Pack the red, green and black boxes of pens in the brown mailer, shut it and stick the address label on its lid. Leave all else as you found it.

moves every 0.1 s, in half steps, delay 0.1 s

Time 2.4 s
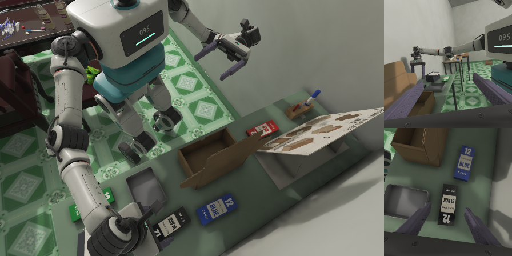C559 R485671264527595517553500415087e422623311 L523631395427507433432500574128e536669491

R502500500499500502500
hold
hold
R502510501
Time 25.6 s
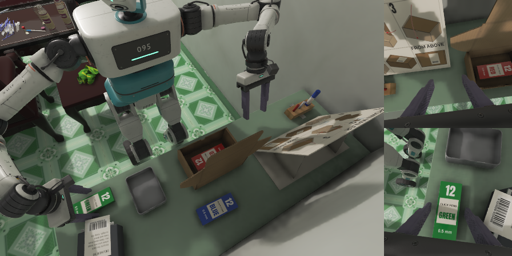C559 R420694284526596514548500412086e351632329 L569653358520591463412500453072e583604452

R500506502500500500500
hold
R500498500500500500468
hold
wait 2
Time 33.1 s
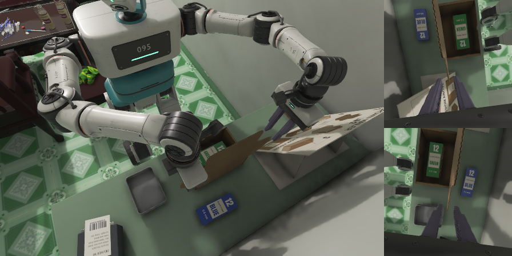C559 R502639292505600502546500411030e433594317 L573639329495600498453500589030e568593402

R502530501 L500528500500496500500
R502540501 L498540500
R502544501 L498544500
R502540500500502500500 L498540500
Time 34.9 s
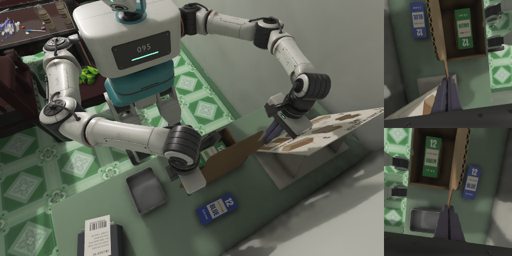C559 R503651292505600502545500411002e431601315 L573651329495600498452500588002e571599404

R496500517500534500500 L489500513500466500500
R495500522500542500500 L485500516500458500500e511492522
R497500523500546500500 L483500516500452500500
R500500525502548500500 L481500515500450500500
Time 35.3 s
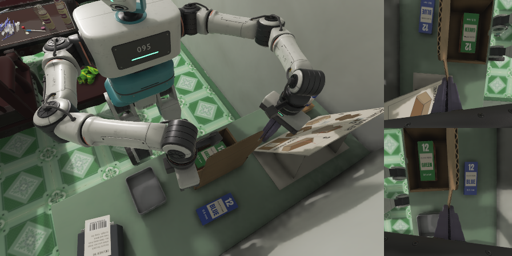C559 R502651295505600501523499403002e427601314 L571651332496600496433500574002e573598408

R502500524502550500500 L480498513500452500500
R504500524500548500500 L480498511500452502500
R506500523500548500500 L478498509500452502500
R508500525502548500500 L477498507500452500500
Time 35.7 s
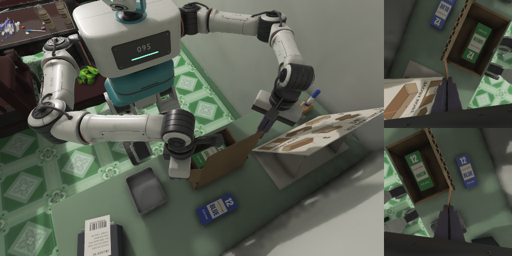C559 R502651300505600499487499401002e426600313 L567651335498600495411500545002e575597412

R509500522502548500500 L477498506500452500500
R509500522500548500500 L476500504500452502500
R511500522500548500500 L476500502500452502500
R515500521502548500500 L475500500500452500500
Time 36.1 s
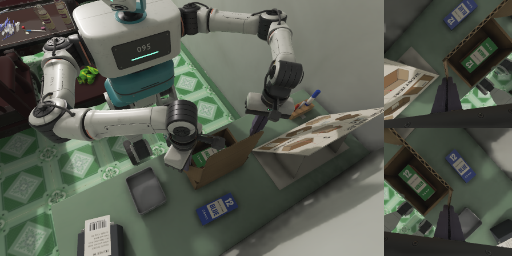C559 R503651305505600497448500414002e427599314 L562651336500600494400500505002e575597412

R517500519502548500500 L477498497500452500500
R517500519500548500500 L476500495500452500500e491486490
R517502519498548499500 L476500495498452500500
R515504519495546495500 L475502498493454497500
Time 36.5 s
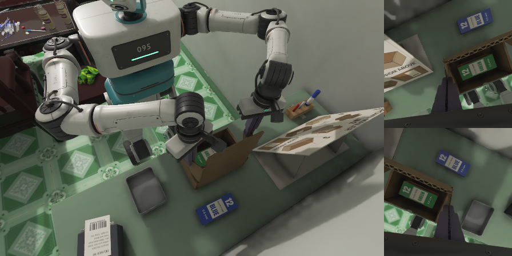C559 R507651309504600495421500439002e431598315 L556651335502600494405500469002e574594411

R509510522487538489500 L477508506484460493500
R504516528478530485500 L477516514475468489500
R495524530469518481500 L480524521466482485500
R488530529462508478500 L484530526460494481500
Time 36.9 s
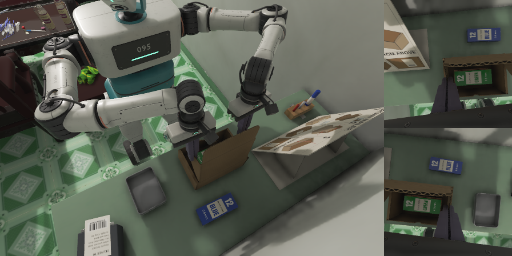C559 R509653314508598483408501460002e429598315 L552653336509598484416499446002e576594416

R486536526460502479500 L486534528462500478500
R485536524464500480500 L488536526464500480500
R488530519472500484500 L490530519472500484500
R493522514479500489500 L493520512479498489522
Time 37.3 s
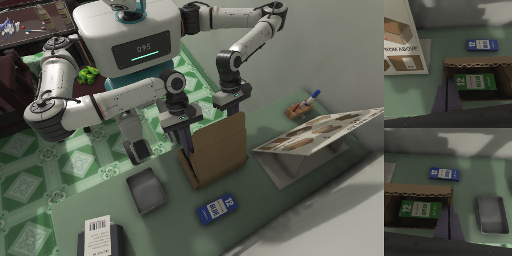C559 R506661320525584452408505461002e425598313 L548661342526584453416495446002e582601431

R498514509490500494500 L497510505490498494500
R499506504
L500500500
hold
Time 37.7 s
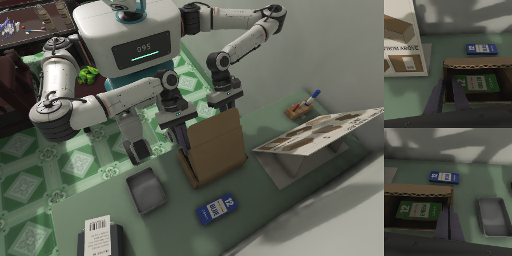C559 R505663321528579446408506461002e427599313 L548663343529579447416494445024e582602431

hold
L499486513501498512500
L498468525503496528500
L492454535505494546500
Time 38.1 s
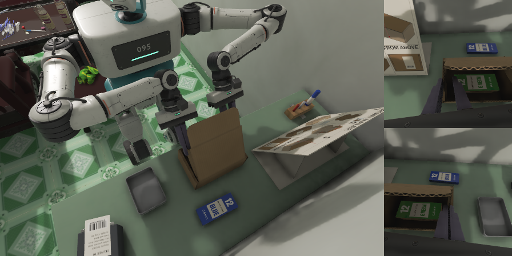C559 R505663321528580446408506461002e426599313 L548662344527581448417492445024e582602433

L485450534506492560500
L475452526506490568500
L469456518507490574500e499512556
L466458514508490576500e497510548
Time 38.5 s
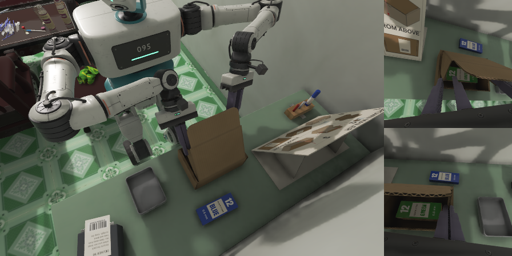C559 R505663321528580446408506461002e426599313 L544650352489587452434457438024e583604453

L466458512506488577524e496520536
L465456508508488576500e498524527
L466454502507490574500e498520519
L462450486505490575500e499516506
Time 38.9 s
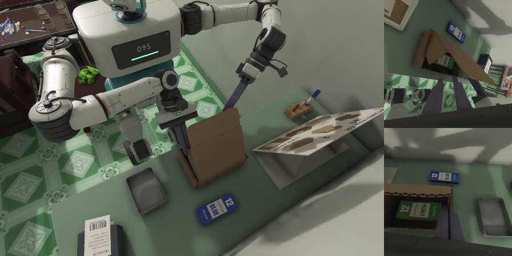C559 R505663321528580446408506461002e426599313 L537642354451574453467435432024e583607458

L460448470506488577500
L458446461508488576500
L461448456507490572500
L472470451504492563500
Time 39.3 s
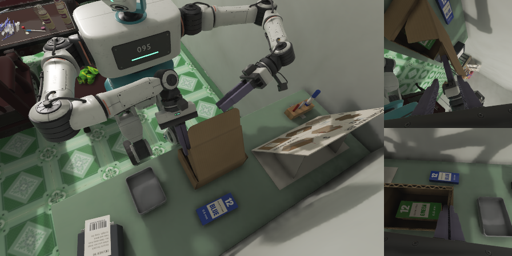C559 R505663321528580446408506461002e426599313 L529631349423539450512432428048e583611457

L487496452503492549500
L500518463502496526500
L506526474500498508460
L505520486500500500460
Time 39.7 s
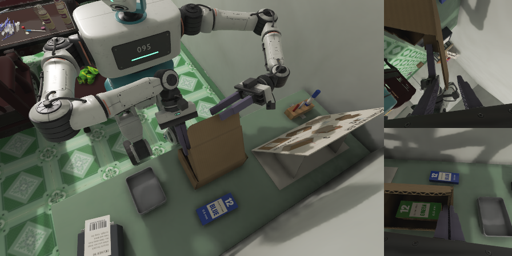C559 R505663321528580446408505461002e426599314 L526629339416512447538443427048e584617450

L503508497500500500460
L500500500500500500462
hold
hold
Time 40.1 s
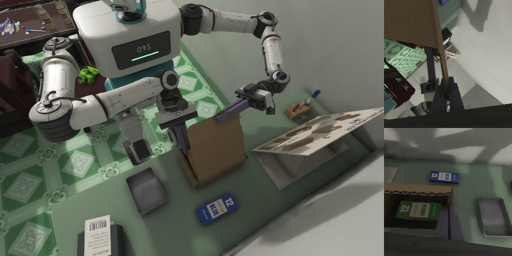C559 R505663321528580446408505461002e426599314 L527631337416511447539444427006e584618448

L500500500
hold
hold
hold
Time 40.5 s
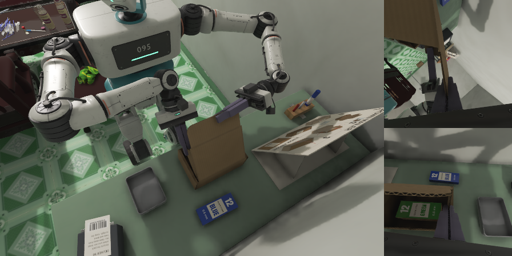C559 R505663321527580446408505461002e426599313 L526632337416512447538444426002e584618448

R500500500500500500500
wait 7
R500500500500500500522
hold
hold
hold
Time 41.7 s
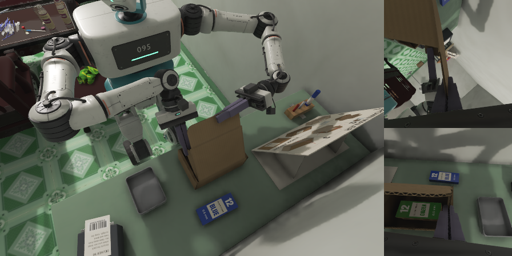C559 R505663321527580447408505461022e426599313 L527631337416512447538443427002e584618448

R499496502
R492486510500500498500
R483470516
R470454513504500499500
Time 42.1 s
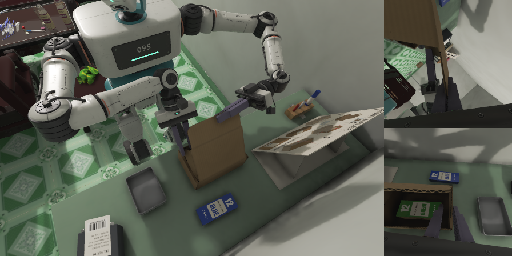C559 R504662322528580447408506461024e426598313 L527631337416512447538443427002e584618448

R461446501508498500500 L499502502496500499500
R461456464516496500500 L496506507484500493500
R474468434525492502500 L493512514472500486500
R508480422529492501500 L492516516460500481500
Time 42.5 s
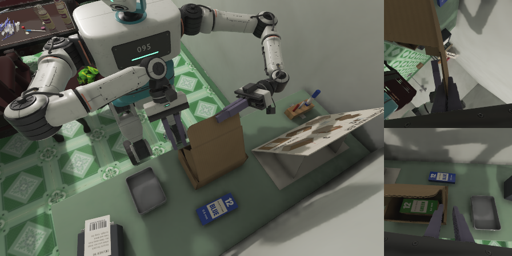C559 R497651321529583452409509460024e415595311 L526632338417511446537439430002e584618449

R545488428527492502476 L492522518453500476500
R574502448525492500500 L492526518448500473500
R590514473523492501500 L493530516446500472500
R598522497518492500500 L493532514444500470500
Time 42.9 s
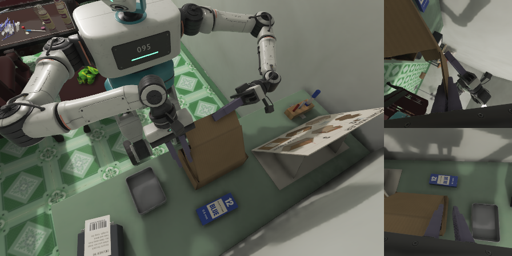C559 R507649305530592475412518457010e416600310 L524637342419507442522412459002e583623456

R600528515516494500500 L495534512444500470500
R602530523516494498500 L497534507444502470500
R598532524514494499500 L499534504446502472500
R584542525512496499500 L500532502450500473500
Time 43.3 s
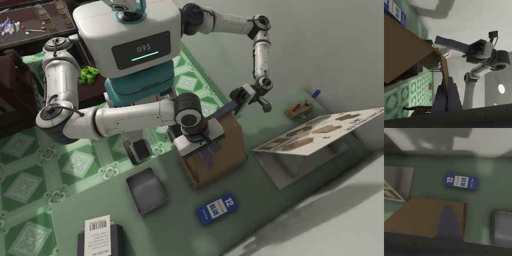C559 R528655308531595490414523455000e436604317 L523645344419500441501400498002e581629457

R565548524508498500500 L500530500455500476500e496522493
R535546518504498499500 L501524498462500480500e497518488
R511536514 L501518498470500485538
R500520508 L501510498481500490500
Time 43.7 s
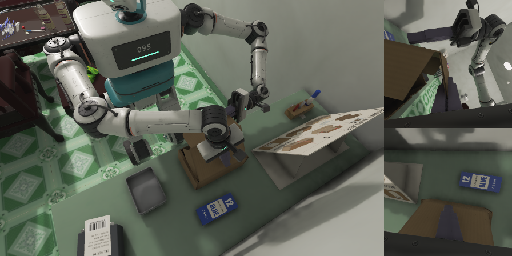C559 R539663312530595496415526455000e444608321 L523650344419496442486404526002e581633456

R499506502
R500502500500500500500
R500500500
R500500502
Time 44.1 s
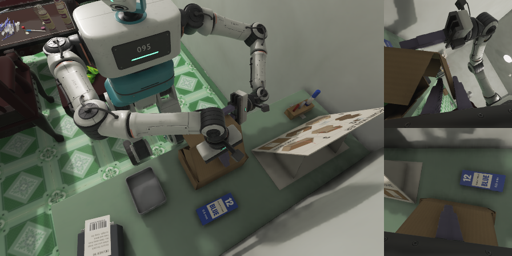C559 R539666313531595496415526455000e444610321 L523651344419495442482407533036e580634455

hold
hold
L500506500502500501500
R500502502 L502524500514500507500
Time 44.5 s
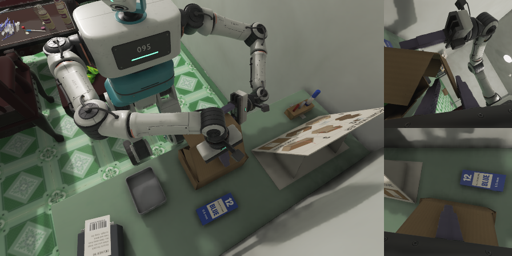C559 R539666313531595496415526455000e444610321 L523651344419495442482407533041e580634455

R501504504500502500500 L504544499528502514500
R499504504 L503544503542502523500
R499504504 L500534508553500526500
R499504504 L499530506560496529500
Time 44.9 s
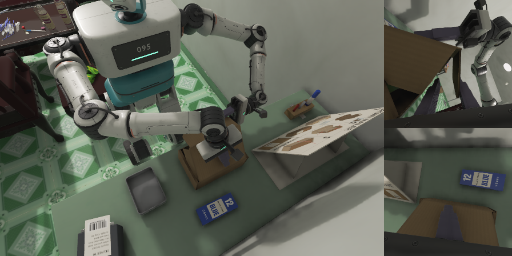C559 R539666314531595496414526456000e443610320 L523659344418498442496401510041e580634454

R497504505 L501528504563492530500
R497504507 L502524500565490530500
R497504507 L503522497564490528500
L505514495561490525500
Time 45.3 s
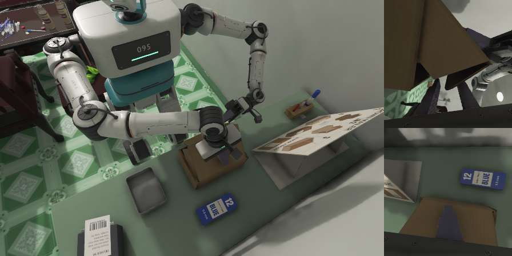C559 R539667314531595496414526455000e443610320 L523663345420506440515406471041e581632455

R499506502 L504508493559490523500
R497506505 L504504493552490519500e506470492
R496508507 L503508495542492515500
R496510507 L501512498532492507500
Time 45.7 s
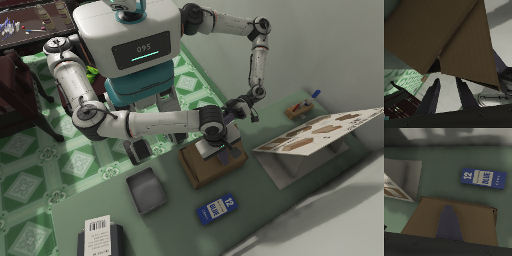C559 R538667315532595495414526455000e442610320 L523666344422519440534433434040e582625454

R496512507 L500518502521492501500
R496512507 L499522504512494497500
R496514509 L499524504507494494500
R496514509 L499522502
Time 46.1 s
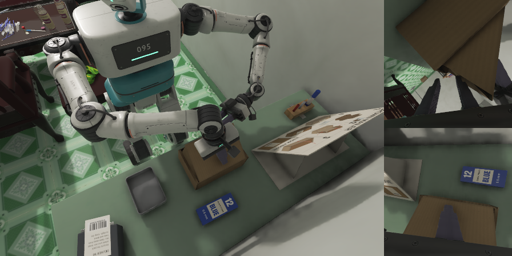C559 R538668316532595495414526455000e442611319 L522669345424526440538442427040e583624455

R496514507 L499520502
L500512500
R497508507
hold
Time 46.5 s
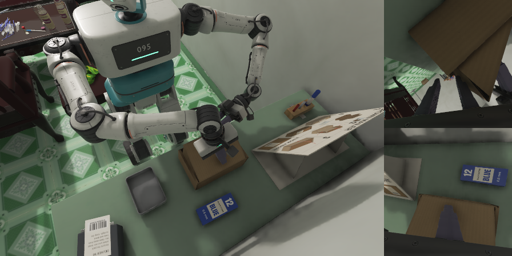C559 R537669317532595495414526456000e441611319 L522673346426528439538443427040e582625456

hold
R497506505 L500496516
R497502505 L502492534
R497488507 L525482545
R495472512 L548474548
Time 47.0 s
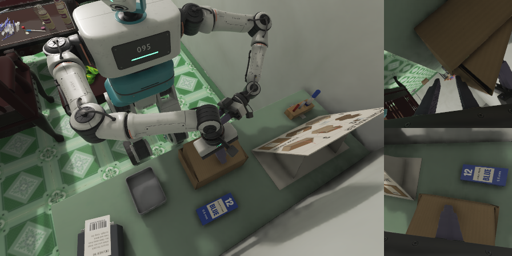C559 R537669317532595496414526456000e441611319 L521673350426528439538443427040e582624459

R486458526493502497500 L559470550
R475452543486504493500 L564470546
R472452554481506490500 L564470545
R471460558481506490500 L561472541
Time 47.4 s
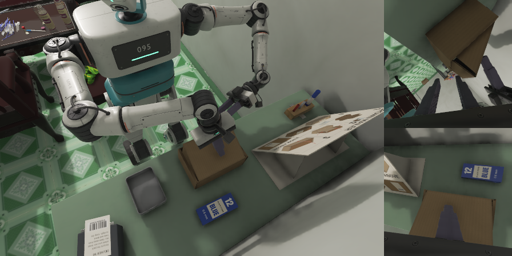C559 R533660324534593489414526455000e436604317 L535666362426528439538443428040e578618473

R475486549486504493500 L551478533
R481512533491504496500e494486499 L537486524
R490540519495502497500e502508500 L519494512
R496556511e501522498
